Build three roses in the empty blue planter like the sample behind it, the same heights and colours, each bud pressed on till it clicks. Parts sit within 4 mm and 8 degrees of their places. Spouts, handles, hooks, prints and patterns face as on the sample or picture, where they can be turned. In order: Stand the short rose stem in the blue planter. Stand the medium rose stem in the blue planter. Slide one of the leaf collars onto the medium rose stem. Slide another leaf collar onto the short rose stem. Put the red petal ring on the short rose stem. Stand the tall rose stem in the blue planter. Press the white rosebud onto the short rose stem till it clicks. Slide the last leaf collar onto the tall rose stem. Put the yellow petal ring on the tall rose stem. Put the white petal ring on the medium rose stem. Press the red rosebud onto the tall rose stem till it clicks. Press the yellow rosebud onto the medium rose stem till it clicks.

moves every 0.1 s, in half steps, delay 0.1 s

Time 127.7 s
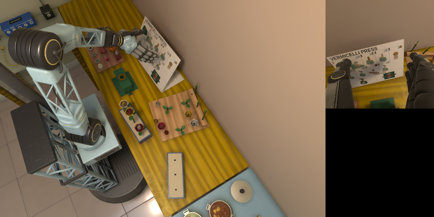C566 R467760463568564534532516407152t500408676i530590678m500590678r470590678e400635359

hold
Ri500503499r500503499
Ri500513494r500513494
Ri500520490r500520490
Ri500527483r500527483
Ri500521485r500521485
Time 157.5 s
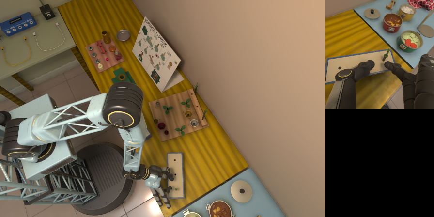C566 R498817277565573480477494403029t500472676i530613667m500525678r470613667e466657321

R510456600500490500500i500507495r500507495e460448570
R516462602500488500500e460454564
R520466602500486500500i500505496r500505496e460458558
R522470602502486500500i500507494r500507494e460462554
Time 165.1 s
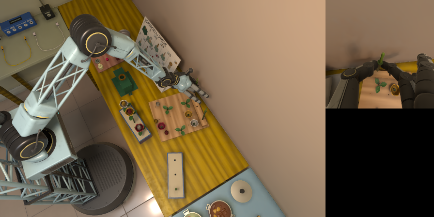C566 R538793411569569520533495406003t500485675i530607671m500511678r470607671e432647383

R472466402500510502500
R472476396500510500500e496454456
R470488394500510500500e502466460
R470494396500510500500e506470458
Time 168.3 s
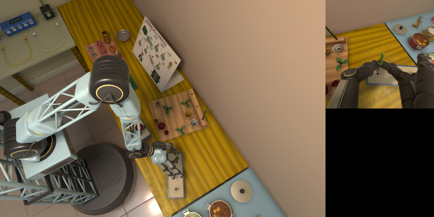C566 R507806309572569498502495400003t500485675i530607671m500511678r470607671e456646337

R490506500498500500500e502508510
R492506500e504508506
R494510500
R496510500
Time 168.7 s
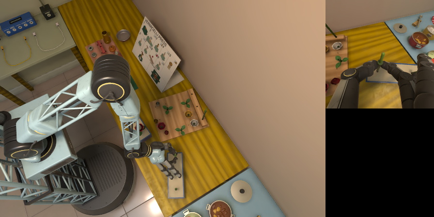C566 R505807309572569497502494400003t500485675i530607671m500511678r470607671e457648339

R498508500
R500506500
R500508500
R500508500
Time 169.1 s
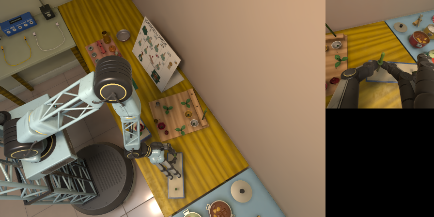C566 R505809309572569497502494400003t500485675i530607671m500511678r470607671e458650340

R500506500
R500506500
R500510500
R500512498
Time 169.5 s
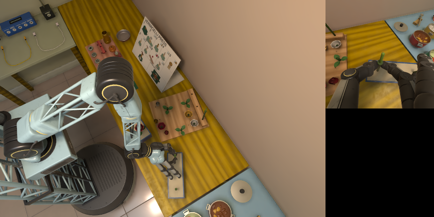C566 R505811309572569497502494400003t500485675i530607671m500511678r470607671e459651340

R500512498
R498512500
R498512502
R500510500
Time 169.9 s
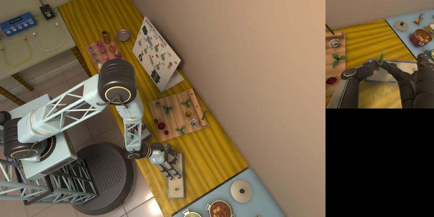C566 R505813309572569497502494400003t500485675i530607671m500511678r470607671e460653340

R500510500
R500512500
R500512500
R500510500
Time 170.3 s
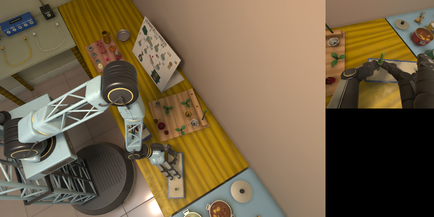C566 R505816309572569497502494400003t500485675i530607671m500511678r470607671e461656340

R500506500
R500506500
hold
R500504500
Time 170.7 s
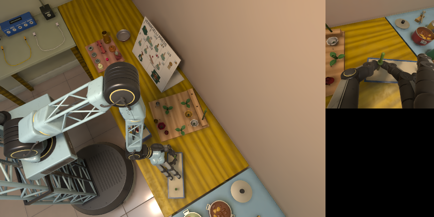C566 R505817309572569497502494400003t500485675i530607671m500511678r470607671e463658340

R500504500
R500506500
R500500500
hold
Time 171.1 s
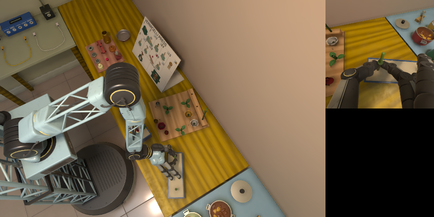C566 R505818309572569497502494400003t500485675i530607671m500511678r470607671e463658340

hold
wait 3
R498498500t500506498m500489496
Rt500501500m500498500
Rt500499500m500501500
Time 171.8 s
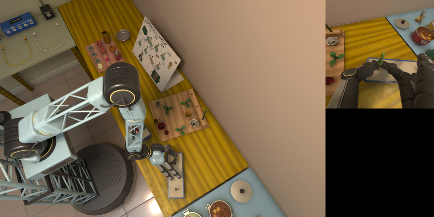C566 R505817309572569497502494400004t500484676i530607671m500512678r470607671e463658340

Rt500501499m500499499
R496494500t500501499m500499499
R490490502t500500499m500499499
R482482502t500497500m500502500
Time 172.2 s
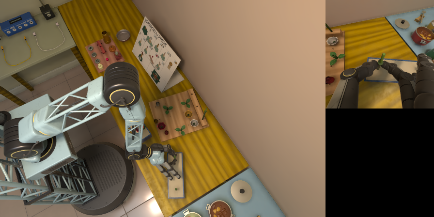C566 R504817309572569497502494400006t500483675i530607671m500513678r470607671e462658339

R474474506t500492500i500506496m500508499r500506496
R460468520t500488500i500510493m500512499r500510493
R452466540t500491500m500510500
R456466566t500496501i500506495r500506495e460464558
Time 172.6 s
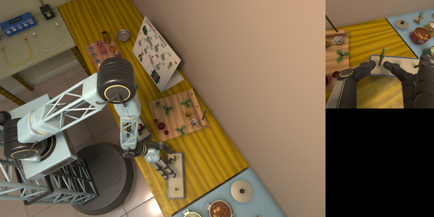C566 R497811312572569497502494400024t500475675i530614666m500522677r470614666e459653341

R466468586i500506495r500506495
R478474600498496500500
R490482604498492502500i500506495r500506495
R504494602498484506500i500505496r500505496
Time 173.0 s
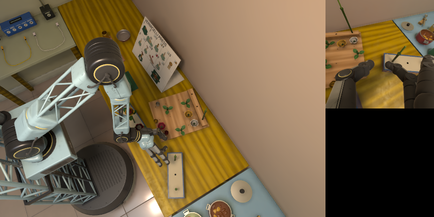C566 R491805333572569499505493400029t500473676i530618663m500525678r470618663e447643357

R516504600498474508500i500505496r500505496e472484532
R534520590498468508500i500505496r500505496e492502518
R546536580498466508500i500504496r500504496
R558552560498464508500
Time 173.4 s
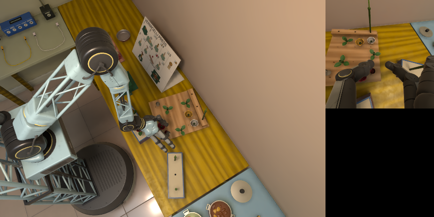C566 R497809353567573512526492404029t500473676i530623658m500525678r470623658e445644362

R566562538498466506500
R566568516500468504500
R560566502502472504500e560562450
R548554492502480502500
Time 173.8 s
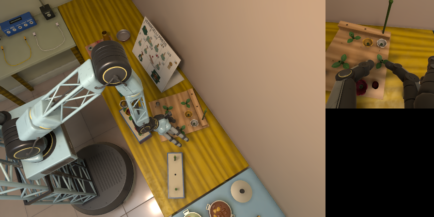C566 R509821359561576524546492411029t500473676i530625657m500525678r470625657e453652357

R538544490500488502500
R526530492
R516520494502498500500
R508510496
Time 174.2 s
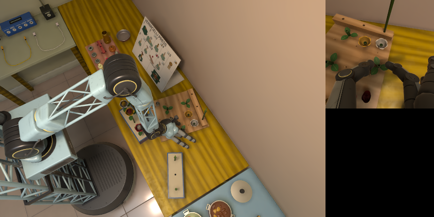C566 R516829358558577529553492415029t500473676i530625657m500525678r470625657e461662351

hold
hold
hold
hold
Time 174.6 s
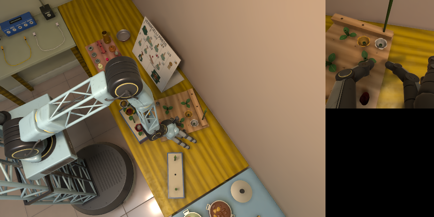C566 R517830358558576529553493415029t500473676i530625657m500525678r470625657e462663349

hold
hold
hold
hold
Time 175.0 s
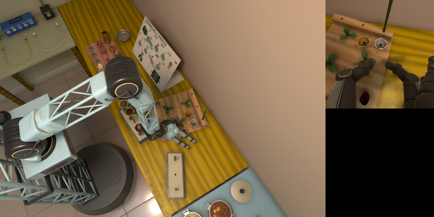C566 R517830358558576529553493415029t500473676i530625657m500525678r470625657e462663349

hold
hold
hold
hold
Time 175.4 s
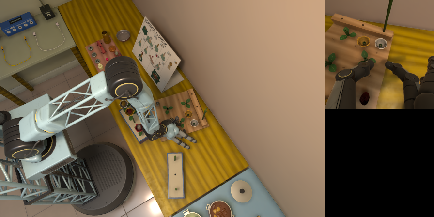C566 R517830358558576529553493415029t500473676i530625657m500525678r470625657e462663349

R498494506
R498492516
R498492532
R496496544
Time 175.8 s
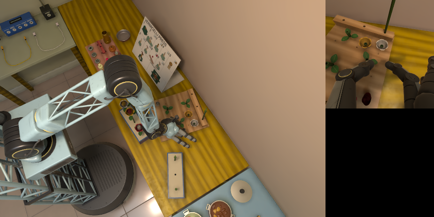C566 R516829360558576530553493415029t500473676i530625657m500525678r470625657e461662350

R496500548
R496502544e484504540
R496504532e488506534
R498506520e494506520
